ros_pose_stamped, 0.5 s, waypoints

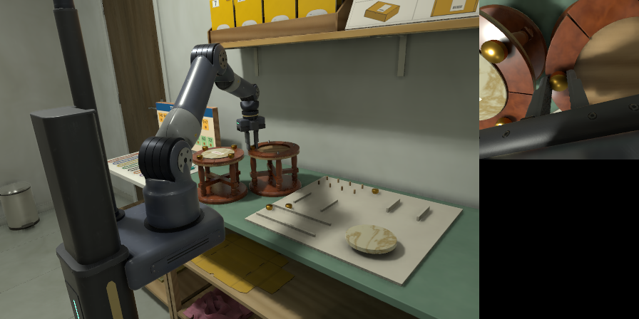R 606 223 196, 0 0 -100, 92 -39 0, 24. Base. Camera -372 -746 583, 65 70 -31, 72 -69 -7
pose: {position: {x: 0.6057, y: 0.2233, z: 0.1961}, orientation: {x: 0.833, y: 0.553, z: -0.001, w: 0.000}}
gripper: {position: 0.0242}
base: {forward: 0.0000, left: 0.0000, turn_left: 0.000}

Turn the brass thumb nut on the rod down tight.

pose: {position: {x: 0.6058, y: 0.2234, z: 0.1961}, orientation: {x: 1.000, y: -0.009, z: -0.001, w: 0.001}}
gripper: {position: 0.0002}
base: {forward: 0.0000, left: 0.0001, turn_left: 0.000}
